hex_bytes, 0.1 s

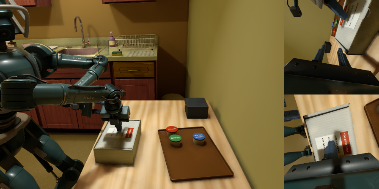R -118 495 813, 4 93 37, 99 0 -13, 0. L -179 459 927, 97 23 -12, -22 97 3, 40. Base. Camera 588, -1 39 92, 100 4 0

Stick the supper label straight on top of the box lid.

7EB7D4827800800800FEE800800800800800800A2E800800800
